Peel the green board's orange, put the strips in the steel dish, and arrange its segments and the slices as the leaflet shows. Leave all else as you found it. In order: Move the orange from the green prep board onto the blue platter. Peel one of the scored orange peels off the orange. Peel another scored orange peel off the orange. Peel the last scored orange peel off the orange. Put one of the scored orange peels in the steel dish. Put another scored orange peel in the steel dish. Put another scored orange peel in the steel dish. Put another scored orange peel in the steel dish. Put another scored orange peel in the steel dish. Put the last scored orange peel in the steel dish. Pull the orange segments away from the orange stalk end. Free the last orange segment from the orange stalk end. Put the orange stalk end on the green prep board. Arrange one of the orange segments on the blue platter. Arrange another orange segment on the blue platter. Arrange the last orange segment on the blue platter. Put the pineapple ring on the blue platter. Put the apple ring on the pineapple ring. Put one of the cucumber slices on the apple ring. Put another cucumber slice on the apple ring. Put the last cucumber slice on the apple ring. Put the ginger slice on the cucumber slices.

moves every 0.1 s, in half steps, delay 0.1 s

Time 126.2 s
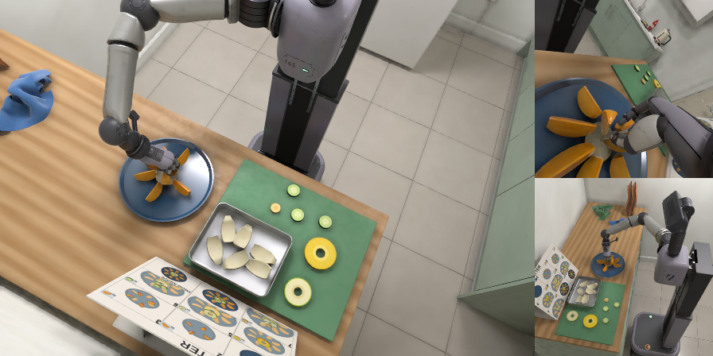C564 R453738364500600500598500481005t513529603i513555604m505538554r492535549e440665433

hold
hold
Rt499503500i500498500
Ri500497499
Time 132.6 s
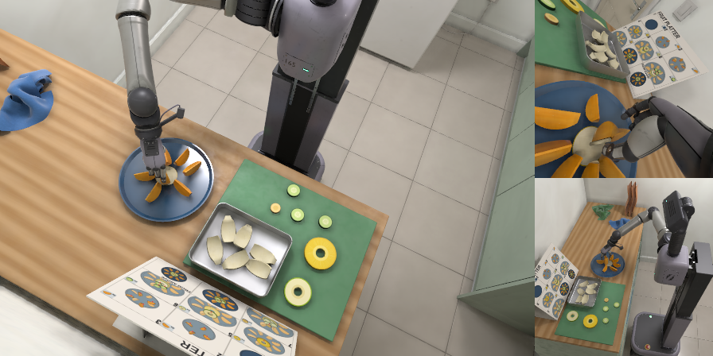C564 R451733360500600500518500402032t512509605i513570605m505537563r492533556e439658450

R503514501
R503514501
R502516499
R502516499
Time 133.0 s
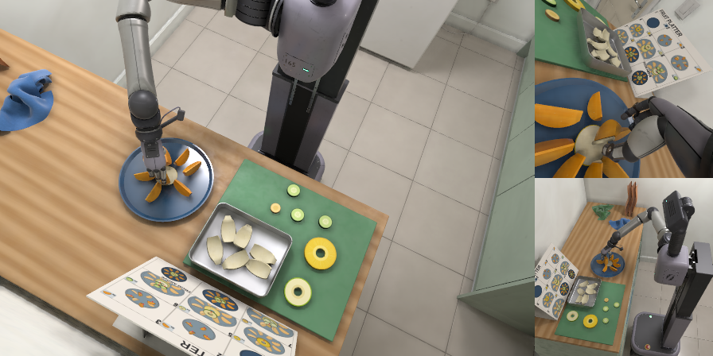C564 R451735360500600500518500402032t512509605i513570605m505537563r492533556e439659449

R502516499
R502512499
hold
hold
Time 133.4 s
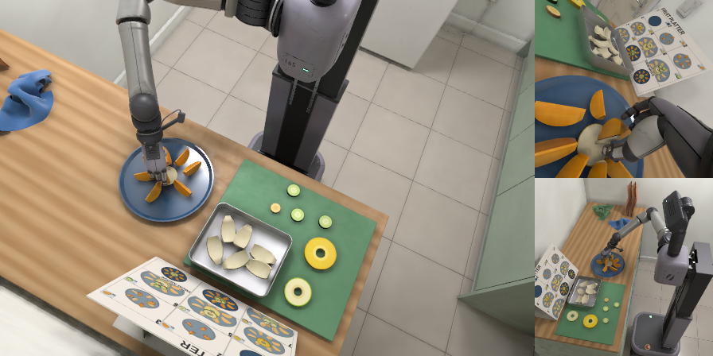C564 R451738360500600500518500402032t512509605i513570605m505537563r492533556e439659448

hold
hold
Rt500506500i500495500
hold
Ri500495500
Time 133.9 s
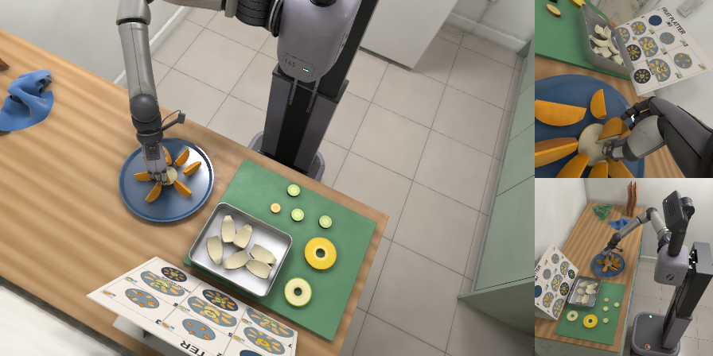C564 R451738360500600500518500402028t512511605i513568606m505537563r492533556e439659448

Rt500504500i500495500
Rt500504500i500495500
Rt500504500i500497500
Rt500502499i500497499m500500499r500500499
Rt501506499i501493499m500500497r500500498
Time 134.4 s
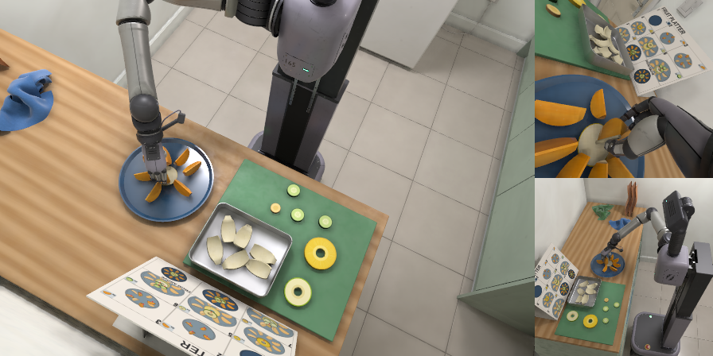C564 R451738360500600500518500402021t512516605i513563606m505537563r492533556e439659448

Rr500500497
Rt500507499i500493499m500500497
Rt500508499i500493499m500500497r500500498
Rr500500498
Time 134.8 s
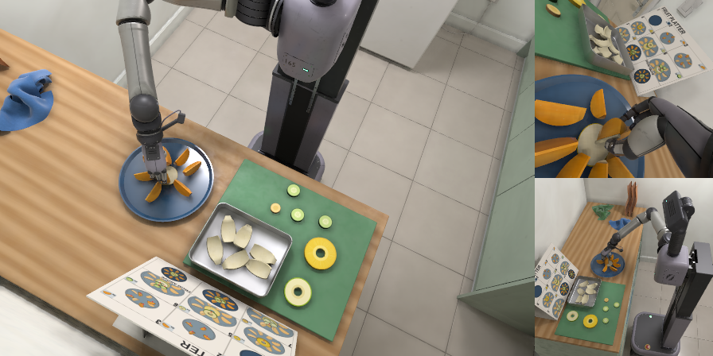C564 R451738360500600500518500402020t513516604i513561605m505537560r492533553e439659448

Ri501493499m500500497r500500498
Rt501506499i501493499r500500498
Rt500504499i500495499m500500497r500500498
Rr500501498
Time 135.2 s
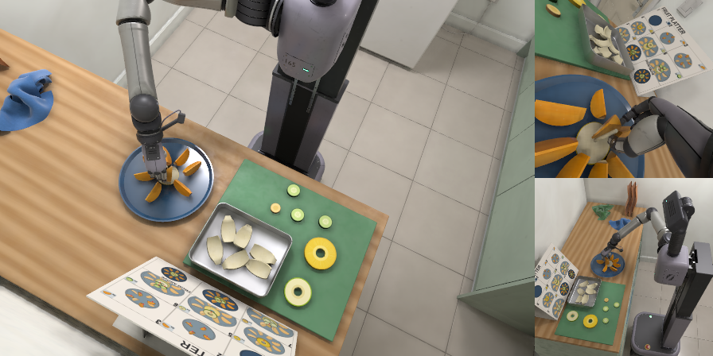C564 R451738360500600500518500402010t513523603i513555604m505537556r492534551e439659448

Rt500503500i500497500m500501498
Ri500498500
Rt500503500i500497500r500501499
Rt500503500
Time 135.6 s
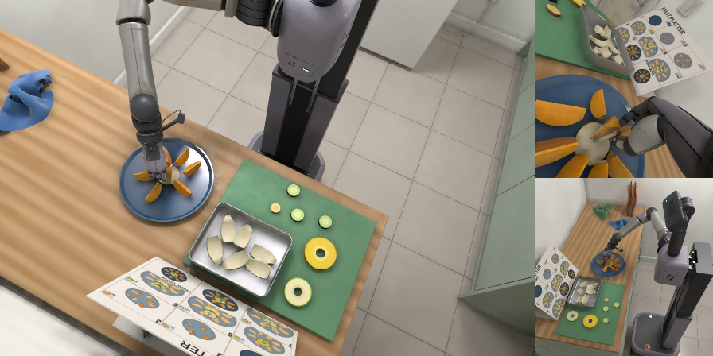C564 R451738360500600500518500402005t513527603i513551604m505537554r492534549e439659448

Rt500503500i500497500
Rt500501500i500498500m500500501
Rm500499502r500500501
Rt500501500m500499503r500500502
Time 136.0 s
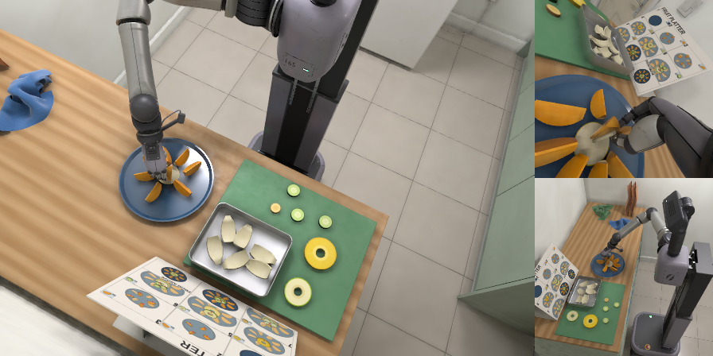C564 R451738360500600500518500402003t513528603i513550605m505538554r492535548e439659448

hold
hold
hold
Rt500501500i500499500
Rt500499500i500501500m500500499r500500499
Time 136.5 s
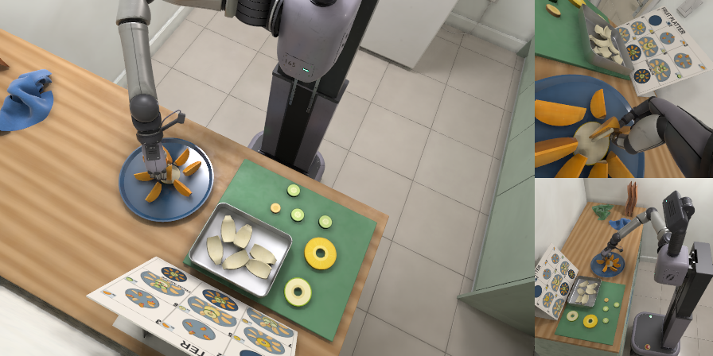C564 R451738360500600500518500402002t513528604i513550605m505536556r492535550e439659448

Rt500497500i500502500
Rt500496500i500504500
Rt500495500i500506500
Rt500486501i499514501m500499503r500499503
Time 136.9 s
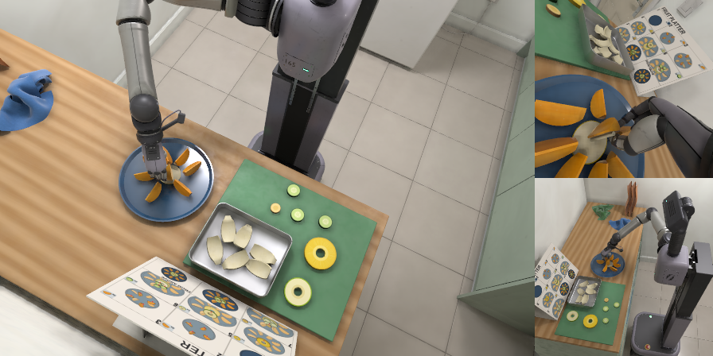C564 R451738360500600500518500402007t512525604i513553605m506537556r492535549e439659448

Rt500483501i499517501m500500504r500499504
Ri499514500m500500505r500499505
Rt500492500m500501504
Ri500503500r500500502
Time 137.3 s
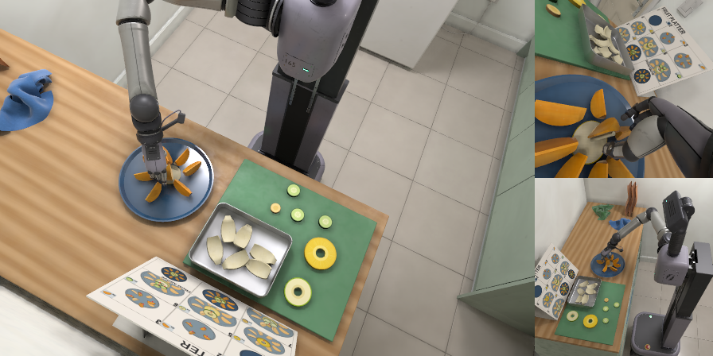C564 R451738360500600500518500402031t512509605i512570605m506536560r492534554e439659448

hold
Rr500500501
Rt500499500
R503494501
R503478501
R503460501
R502448499
